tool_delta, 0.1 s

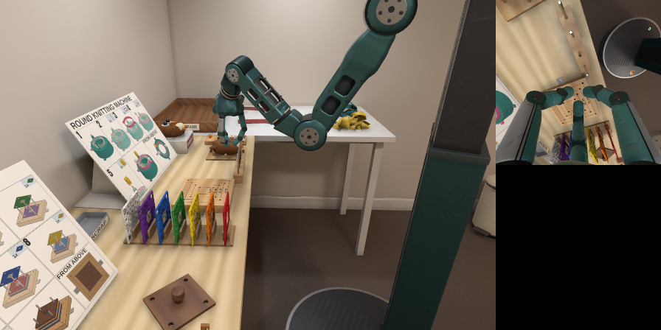R -63 349 958, 0 100 0, 58 0 -82, 18, tips 0 -17 152, 15 9 152, -15 9 152. Base. Camera 503, 0 41 91, 100 1 0

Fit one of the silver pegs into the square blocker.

R508501509500500500501t500500500i500500500m500500500 B500500500
